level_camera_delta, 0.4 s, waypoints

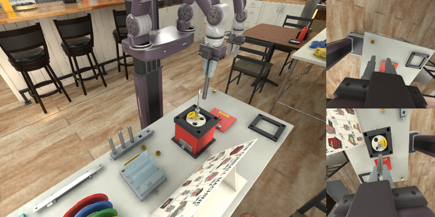R 186 358 660, 0 100 0, -67 0 74, 15. L 436 452 1074, 0 100 0, 72 0 -69, 30. Base. Camera 772, -2 64 77, 100 2 0

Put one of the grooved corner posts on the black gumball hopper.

R537488481500500499485 L499500500 B500500500
